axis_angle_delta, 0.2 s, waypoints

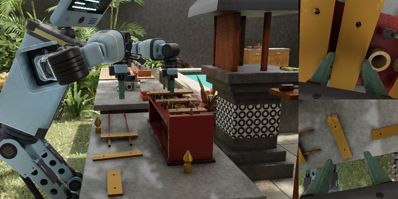R 345 -306 280, 0 0 -100, 0 -100 0, 54. L 614 16 224, 1 0 -100, 0 -100 0, 48. Base. Camera 296 -1432 506, 14 97 -22, 99 -14 -1

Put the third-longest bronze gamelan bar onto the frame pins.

right position: -0.1 0.0 -0.1; rotation: -0.87 -0.40 0.30 0.3
left position: 0.0 -0.1 -0.8; rotation: -0.75 0.65 -0.09 0.6; gripper: 3.8
base: 0.0 0.0 0.0
